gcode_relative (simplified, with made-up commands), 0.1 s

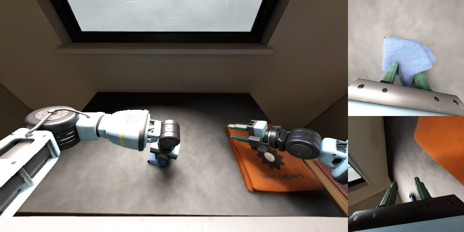R 490 -261 926, 60 60 -53, -36 -38 -85, 45. L 418 54 821, 4 19 -98, -19 -96 -20, 42. Base. Head 0 46. Camera 180 0 1343, 70 0 -72, 0 -100 0

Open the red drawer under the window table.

T2 G91 G1 X0.4 Y0.7 Z-0.3 A0.0 B0.0 C0.0 S31.6
